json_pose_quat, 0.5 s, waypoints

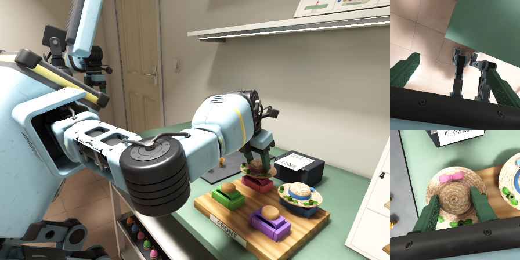R 476 -560 103, 42 -7 -91, -16 -99 0, 50. L 366 215 205, 0 0 -100, 0 -100 0, 110. Base. Camera -104 -849 407, 69 65 -31, 68 -73 0
{"right": {"position": [0.476, -0.560, 0.103], "rotation": [0.019, 0.973, -0.079, 0.217], "gripper": 0.050}, "left": {"position": [0.366, 0.215, 0.205], "rotation": [0.000, 1.000, 0.000, 0.000], "gripper": 0.110}, "base": [0.000, 0.000, 0.000]}

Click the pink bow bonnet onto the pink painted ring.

{"right": {"position": [0.477, -0.560, 0.084], "gripper": 0.040}}
